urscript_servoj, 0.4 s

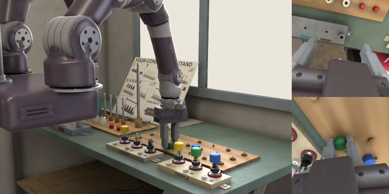R joints -14 43 34 79 0 24 -62, 459 -91 27, -1 0 -100, 97 -26 -1, 26. L joints 20 15 27 103 0 35 -20, 396 311 190, 0 0 -100, 0 -100 0, 94. Torso joints 747. Base. Camera -360 -944 385, 63 75 -17, 76 -65 -1
servoj([-0.2374, 0.7571, 0.5943, 1.3820, 0.0084, 0.4154, -1.0766]) # right
rq_move(184) # right
servoj([0.3488, 0.2599, 0.4792, 1.7992, 0.0002, 0.6037, -0.3490]) # left
rq_move(0) # left
set_torso([0.747])
set_base([0.000, 0.000, 0.0000])

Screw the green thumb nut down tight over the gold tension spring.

servoj([-0.2399, 0.7298, 0.5933, 1.4008, 0.0076, 0.4254, -1.0732]) # right
rq_move(255) # right
